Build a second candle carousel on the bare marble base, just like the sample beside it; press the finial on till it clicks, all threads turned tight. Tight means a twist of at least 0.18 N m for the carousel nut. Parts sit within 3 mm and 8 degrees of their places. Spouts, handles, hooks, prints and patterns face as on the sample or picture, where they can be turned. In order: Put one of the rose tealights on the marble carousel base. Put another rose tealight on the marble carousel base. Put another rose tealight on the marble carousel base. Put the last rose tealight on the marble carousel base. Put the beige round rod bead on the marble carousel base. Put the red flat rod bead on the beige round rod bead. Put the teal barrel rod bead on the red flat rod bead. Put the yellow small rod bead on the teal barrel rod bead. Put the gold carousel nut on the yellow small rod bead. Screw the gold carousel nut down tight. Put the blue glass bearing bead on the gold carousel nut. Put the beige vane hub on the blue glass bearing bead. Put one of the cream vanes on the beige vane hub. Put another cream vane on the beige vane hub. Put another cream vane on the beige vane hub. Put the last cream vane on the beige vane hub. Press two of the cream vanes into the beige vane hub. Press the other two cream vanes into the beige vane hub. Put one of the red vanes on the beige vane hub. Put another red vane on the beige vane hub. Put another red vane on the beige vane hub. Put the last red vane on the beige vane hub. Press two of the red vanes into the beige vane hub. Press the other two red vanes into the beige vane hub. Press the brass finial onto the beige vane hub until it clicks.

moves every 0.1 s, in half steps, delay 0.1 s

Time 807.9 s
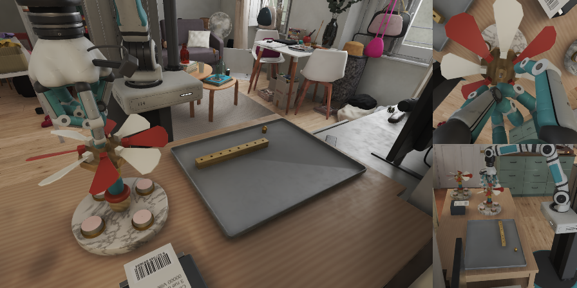C534 R446551335501600499407500464026t500529598i537488647m505485615r496483613l463488647e433470435

R498514502500498500500
R498516502
R500520502
R500526502496500499500
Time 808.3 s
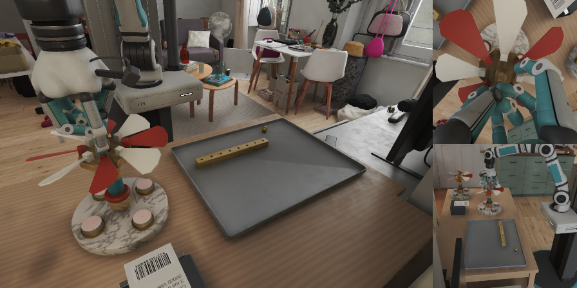C534 R446554335501600500407500462026t500529598i536488646m505485615r496483613l463488646e433470434

R498534502494500499500i503499502l500499501
R498534500504500503500i504498503l500498503
R500530498513500506500i505497504l500497505
R501514496508500503500l501497505
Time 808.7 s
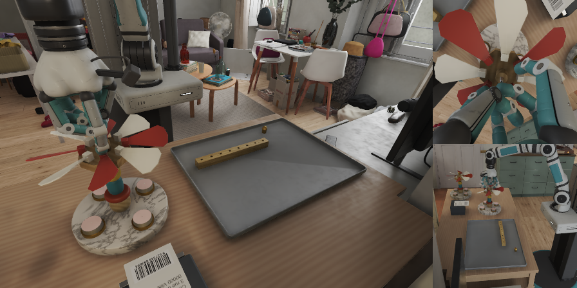C534 R446554335501600498407500462026t500529598i537489646m505485615r496483613l465489644e433470434

R498496500500500500500i503496504l499496504
R498488502496500499500i505496504l498495503
R500484502i504497502l496496501
R499486504i500501499l499501498
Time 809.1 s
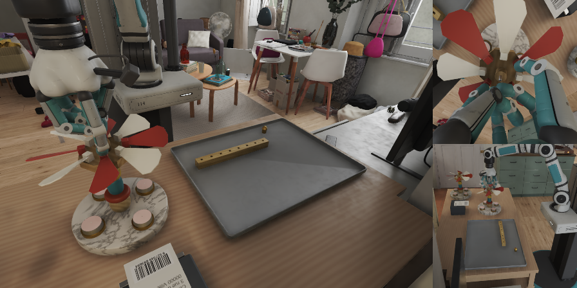C534 R446553335501600501408501462026t500529598i539486649m505485615r496483613l464486649e433470434

R500492502i497502498l500503497
Ri497503497
Rl500502499
R498498502500496500500
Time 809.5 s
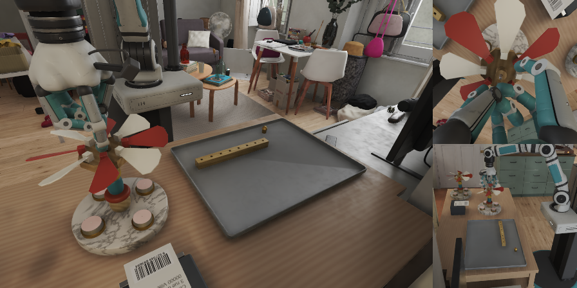C534 R446551335500600500408500462026t500529598i538487648m505485615r496483613l463487647e433470434

R498498500500478500500
R500498498500456500500
R500498498498450500500
R500500498498456500500
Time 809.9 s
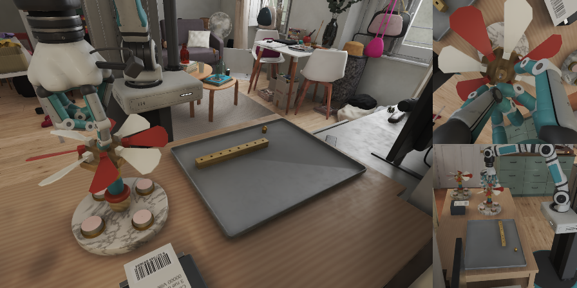C534 R446551334500600500416500447026t500529598i537488647m505485615r496483613l463488647e433470434

R500506500500474500500
R500514502500490500500
R500516502
R498512502500502500500
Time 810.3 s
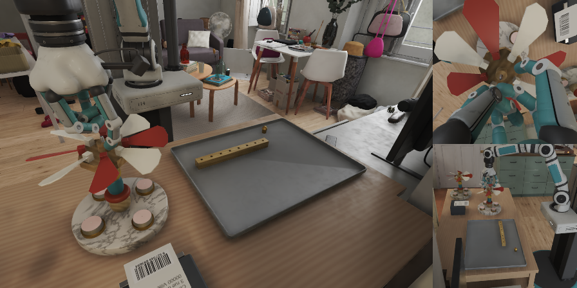C534 R447553334500600500429500429026t500529598i537488647m505485615r496483613l463488647e433470433

R497506504500512500500
R497502504500522500500
R497500504500524500500
R497498504500524500500
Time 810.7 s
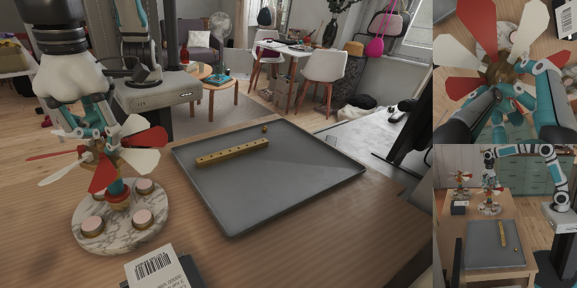C534 R446555334500600500423500436025t500529598i537488646m505485615r496483613l463488647e433470433

R497498504
R498498502500504500500
R498492502
R500484502
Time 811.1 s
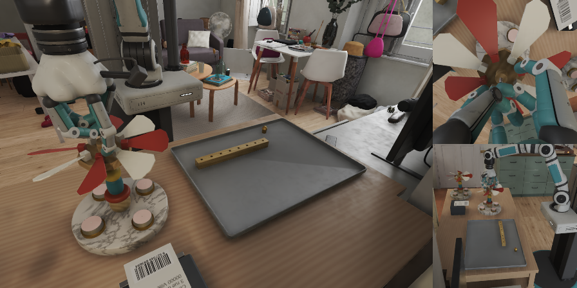C534 R446555334500600500417500445026t500529598i537488646m505485615r496483613l463488647e433470434

R500480502
R500480502
R498486502
hold
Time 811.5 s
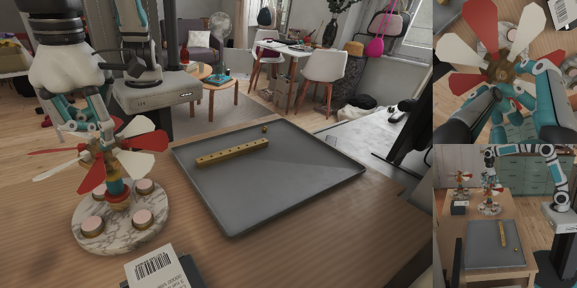C534 R446551335500600500417500445026t500529598i537488646m505485615r496483613l463488647e433470434

hold
hold
R500502500
R502506500
R502510502
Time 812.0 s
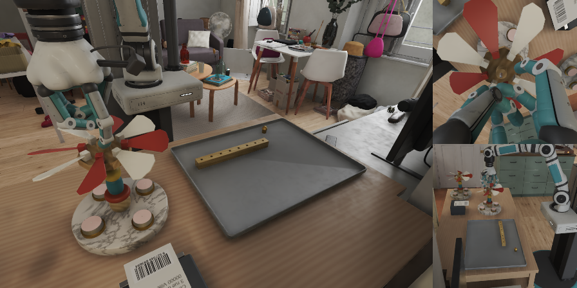C534 R446551334500600500417500444026t500529598i537488646m505485615r496483613l463488647e433470434

R500514502
R498514502
R498512502
R498506502498504500500
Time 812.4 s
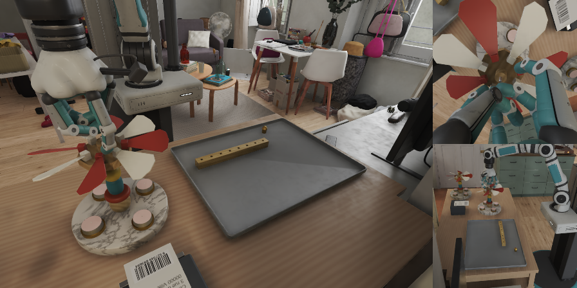C534 R446554334500600500417500444026t500529598i537488646m505485615r496483613l463488647e433470433

R498502502498506500500
R499498504
R500496502
R500490502
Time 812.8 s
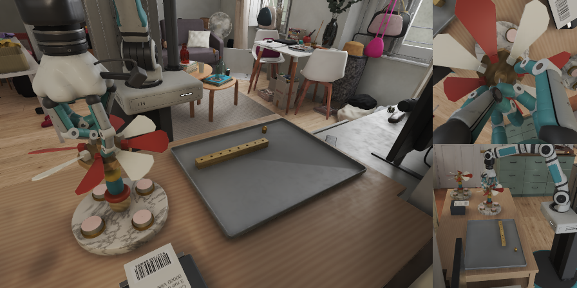C534 R446555334500600499415500447026t500529598i537488646m505485615r496483613l463488647e433470434

R498486502
R498480502
R498480502
R500488502
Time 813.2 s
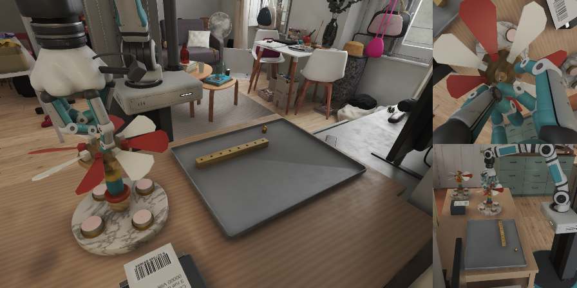C534 R446552334500600499415500447026t500529598i537488646m505485615r496483613l463488647e433470434

R500494502
hold
hold
R499500504500494500500
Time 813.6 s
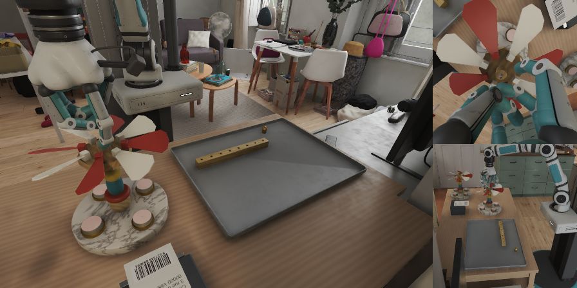C534 R446551334500600499415500447026t500529598i537488646m505485615r496483613l463488647e433470435

R501502504500486500500
R503504507502478500500
R503504507502476500500
R503504507500480500500
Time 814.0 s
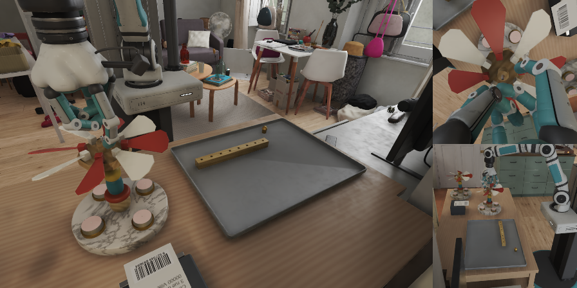C534 R447552335500600500424500435026t500529598i537488646m505485615r496483613l463488647e433470435

R501502506500484500500
R501506504
R500510502
R498512502
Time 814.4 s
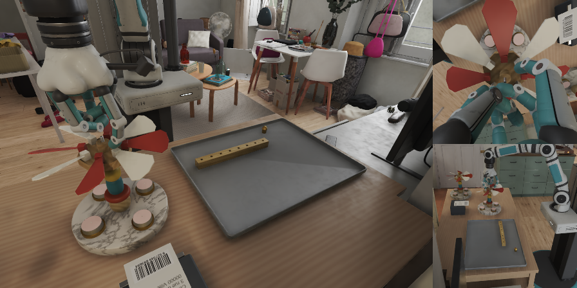C534 R447553336500600500429500430026t500529598i537488646m505485615r496483613l463488647e434470435

R498510502
R498510502
R495512503i501499502
R495512503i503499503
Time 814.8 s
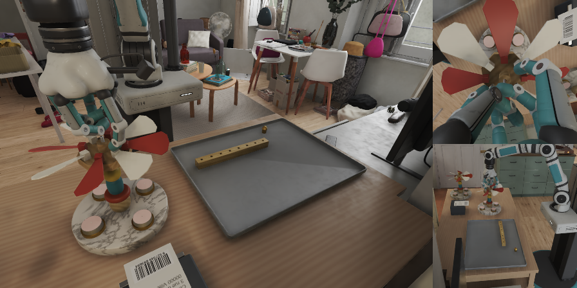C534 R448554336501600499429500430026t500529598i536488645m505485615r496483613l463488647e434470435

Ri504499505
R497504504
R497496504i505499505
R498488502i507498503
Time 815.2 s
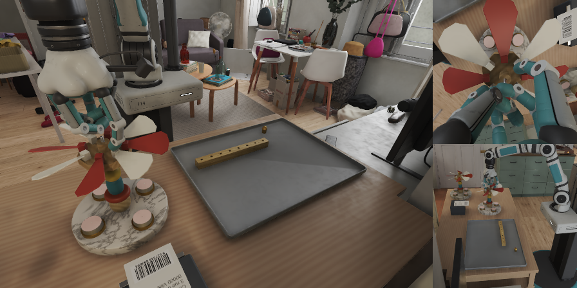C534 R447553336501600499429500430026t500529598i536488649m505485615r496483613l463488647e433470435

R498484502i507498500
R498486502i502499497
Ri497501497
Ri496501498
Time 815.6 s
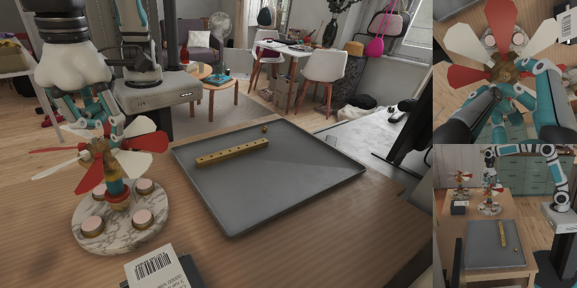C534 R447551336500600500429500430026t500529598i541487648m505485615r496483613l463488647e433470435

hold
hold
R498500500500506500500i499500500
R496500499500514500500
R494500497500520500500
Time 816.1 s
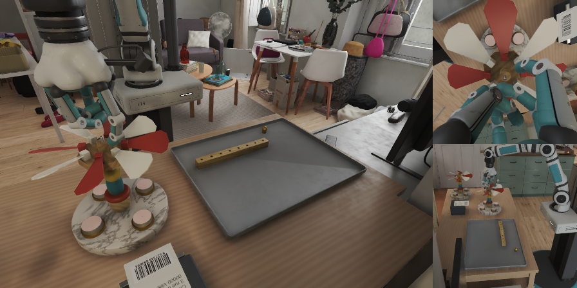C534 R447551336500600500426500432026t500529598i538488647m505485615r496483613l463488647e433470435

R494500497500524500500
R496502497500522500500
R496502497500516500500
R498506500
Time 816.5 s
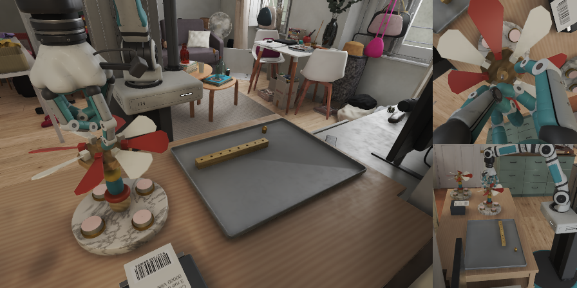C534 R446552335500600500417500444026t500529598i537488647m505485615r496483613l463488647e433470434

R498510502
R498514502
R498514502
R500508502500494500500
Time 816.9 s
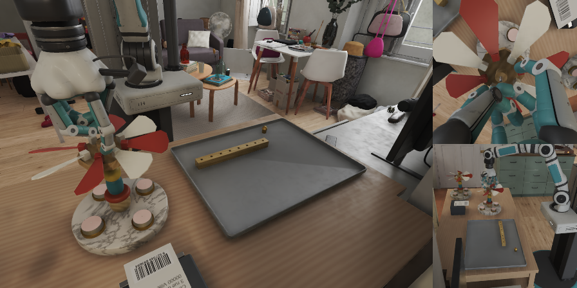C534 R446554335500600501416500446026t500529598i537488647m505485615r496483613l463488647e433470433

R500500500500490500500
hold
hold
R500492502
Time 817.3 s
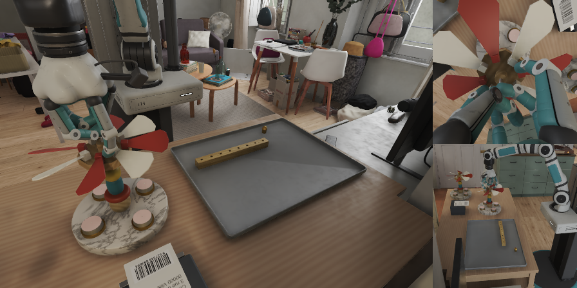C534 R446555334500600501418500443026t500529598i537488647m505485615r496483613l463488647e434471433

R499484504500502500500
R497476504
R498476502
R500484502
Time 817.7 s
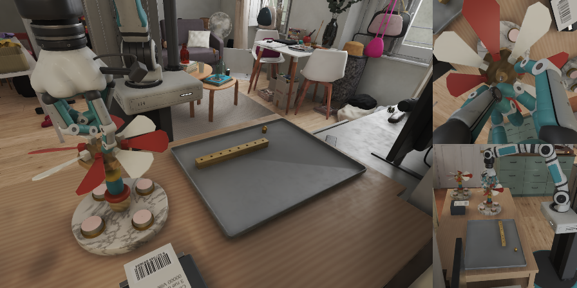C534 R446552335500600501418500443026t500529598i537488647m505485615r496483613l463488647e433470434

R500494502
hold
hold
R498474502t500473536i484505500m506526528r493524528l516505500
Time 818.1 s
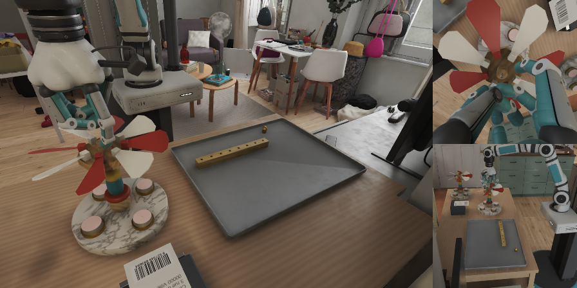C534 R446551335500600501418500443026t500529598i537488647m505485615r496483613l463488647e433470434

R501452504t500451547m510528529r489534533
R512448514498500500500t500454538m511526523
R528456529496500499500m508515510r494518510
R549472549498500500500m501509504r499508503
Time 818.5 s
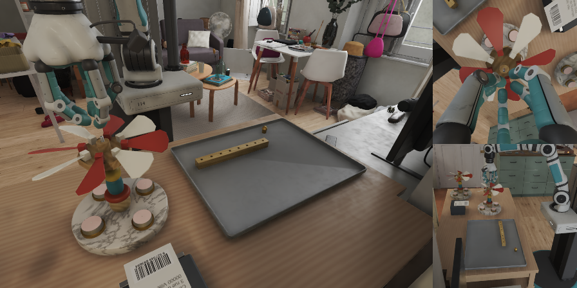C534 R448542337500600500418500443020t500485643i523492647m515511643r486513645l477493647e433469436

R564488566502500500500
R571502573m498503501
R573512573t500498501
R572520575m499500500r501500500
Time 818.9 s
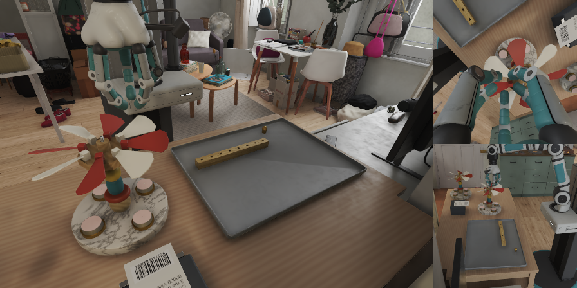C534 R465541353499600500418499443030t500479646i522493647m514519646r486518646l479493647e436464449

R572524575500498498500m499500500
R571528573
R569530571
R569532571
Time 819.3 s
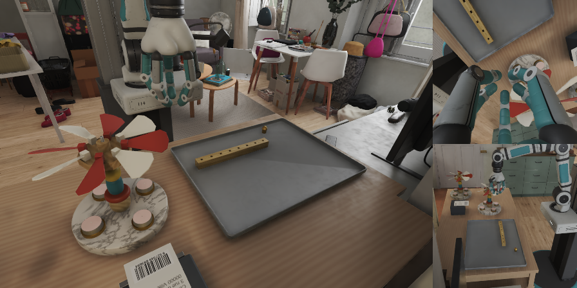C534 R479547367499600500418499443030t500478646i522493647m514519646r487518646l479493647e436463456

R571532571
R569536571
R567536570502498498500
R567536570
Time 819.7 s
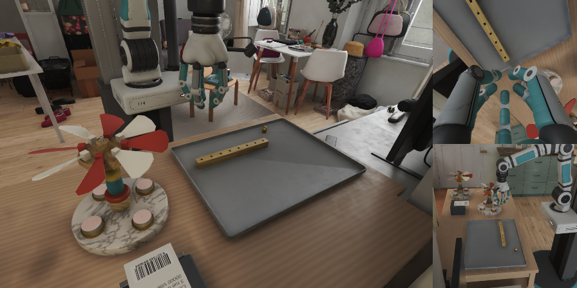C534 R497556384499600500418500442030t500478646i522493647m514519646r487518646l479493647e438462461

R570538569
R568540568
R568540568
R568542568500498498500
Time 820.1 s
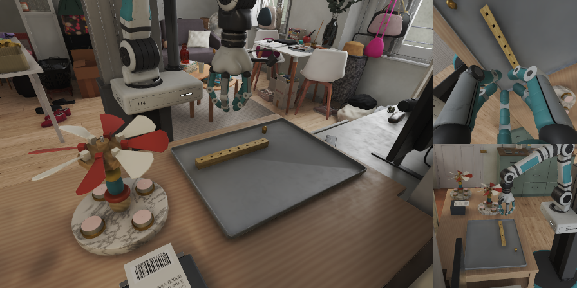C534 R511564398499600500419500442030t500478646i522493647m514519646r487518646l479493647e441463461

R568542568
R566542566
R566544566
R566546566
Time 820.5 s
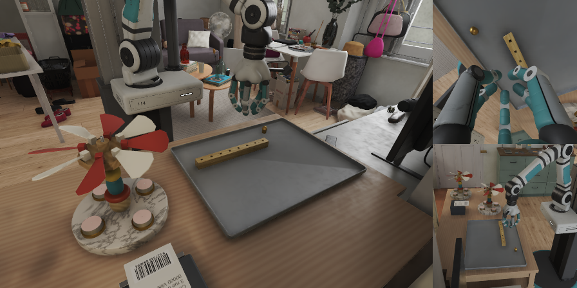C534 R528575415500600500419500441030t500478646i522493647m514519646r487518646l479493647e450465460

R564548564
R561552559
R556556554500498498500
R538554537
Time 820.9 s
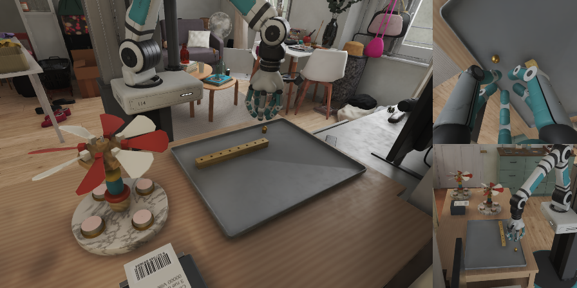C534 R541585427499600500419500441030t500478646i522493647m514519646r487518646l479493647e460468459

R519544519
R507524507
hold
hold
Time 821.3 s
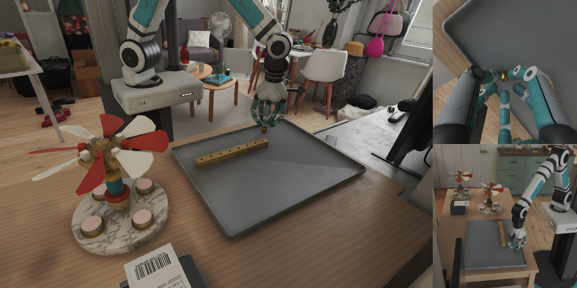C534 R546594431500600500420500441030t500478646i522493647m514519646r487518646l479493647e467471459

hold
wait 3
R496496499
hold
hold
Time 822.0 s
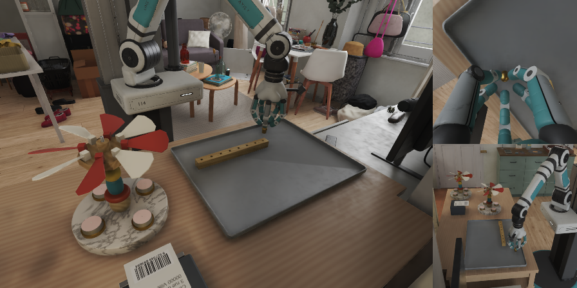C534 R545593430500600500420500441030t500478646i522493647m514519646r487518646l479493647e467471459

hold
R498512502
R498526502
R496530501
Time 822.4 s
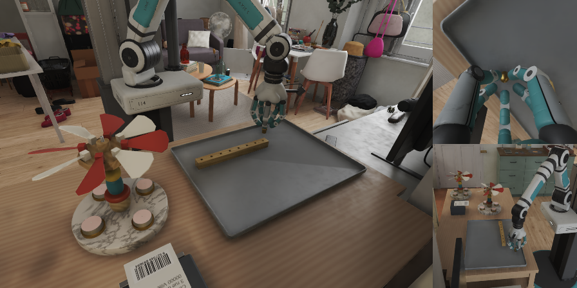C534 R545596430500600500420500441030t500478646i522493647m514519646r487518646l479493647e469472458

R496524501
R496512501
R498502502
hold
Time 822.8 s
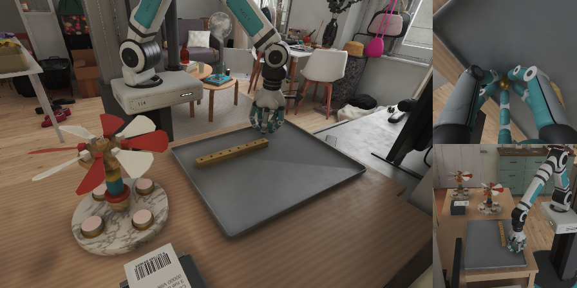C534 R545600431500600500420500441030t500478646i522493647m514519646r487518646l479493647e470473458

hold
Rt500501500i498501500m499499500r501499500l502501500
Rt500504500i495502500m497496500r503496500l505502500
Rt500508500m495493500r505494500l505502499
Rt500505500i494502499m497496500r503496500l506502499
Rt500504500i494502500m497496500r503496500l505501500
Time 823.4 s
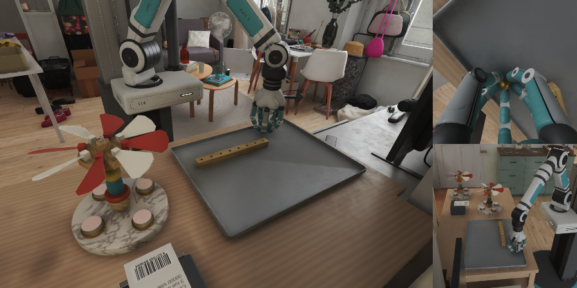C534 R545600431500600500420500441019t500483646i517494647m510514647r490514647l483495647e470473458

Rt500499500i495502500m500499500r500499500l505501500
Rt500504497i494502496m496494496r504494496l506502496
Rt500509495i488504492m491488492r508488492l512504492
Rt500513493i482506487m488484488r511484488l517505488
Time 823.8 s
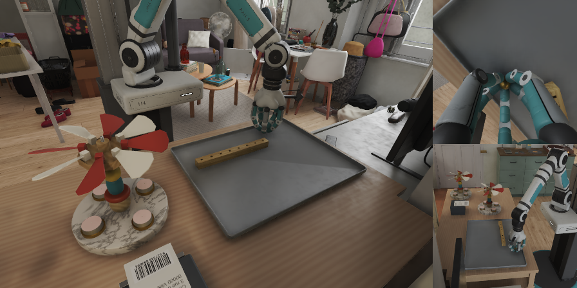C534 R545600431500600500420500441016t500484646i515495647m510513647r491513647l485495647e470473458

Ri483506489m489486489r510485489
Rt500511494
Rr510486490l516505490
R498494500m490486490
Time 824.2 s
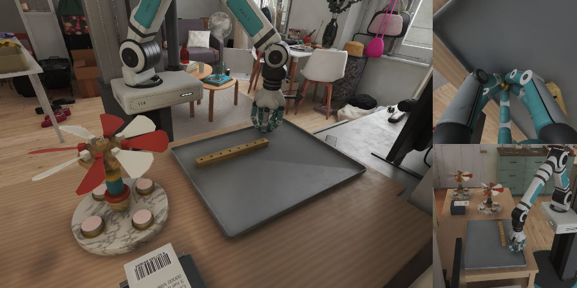C534 R545600431500600500420500441014t500485645i514495646m509512646r491512646l486495646e470473458

R498474500
R496452499
R487438492
R477434482
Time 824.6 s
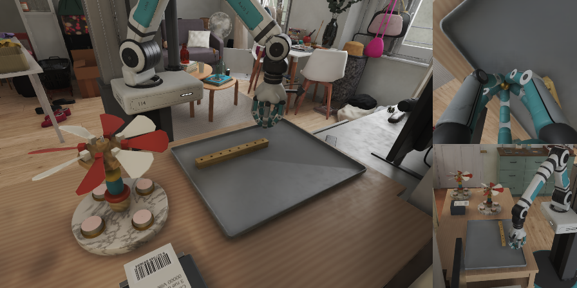C534 R545593430500600500420500441014t500485645i514495646m509512646r491512646l486495646e467471459

R459438465
R442444448
R433450438
R430454433
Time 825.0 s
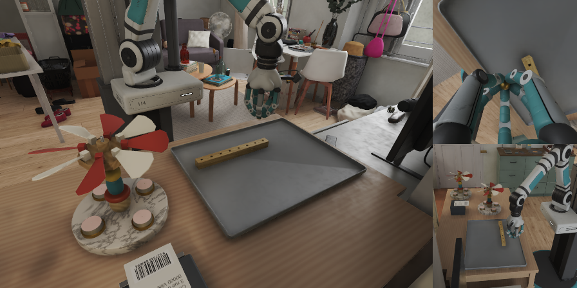C534 R535580421501600500420501441014t500485645i514495646m509512646r491512646l486495646e457467460

R428458433
R428458433
R428458433
R428458433
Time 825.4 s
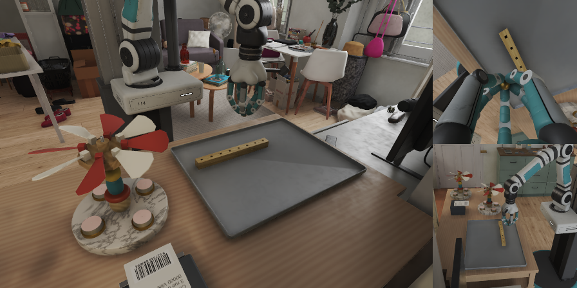C534 R520571406501600501420501441014t500485645i514495646m509512646r491512646l486496646e447464460

R430458433
R430458433
R430456433
R430456433
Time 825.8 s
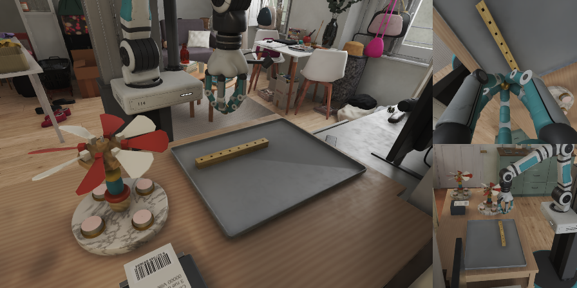C534 R505562391501600501420501441014t500485645i514495646m509512646r491512646l486496646e440463461

R428458431i485507490m489487490l516504490
R428456431
R430458433
R430460433
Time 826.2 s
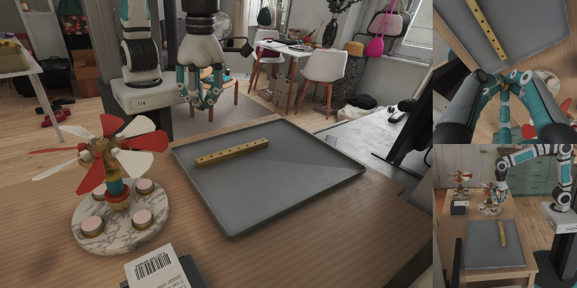C534 R489552376501600501420501441014t500485645i514495646m509512646r491512646l486495646e437462459

R428460433
R428462431
R428466431
R427470431
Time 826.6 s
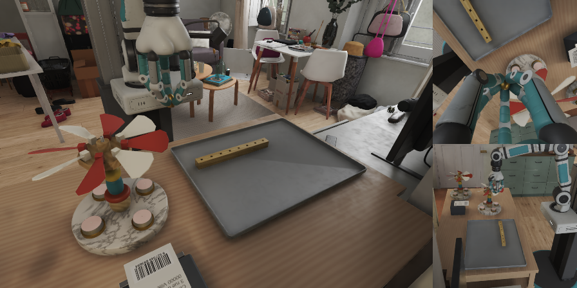C534 R474544361501600501420501441014t500485645i514495646m509512646r491512646l486495646e436463454

R425474430
R425482428
R428500433
R435516440
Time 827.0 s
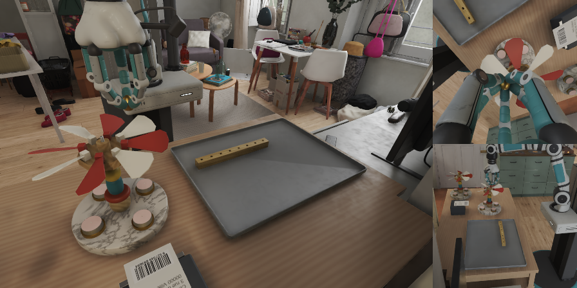C534 R458540345501600500420501441014t500485645i514495646m509512646r491512646l486495646e435466445

R452526457
R471532477
R487520492
R496506499
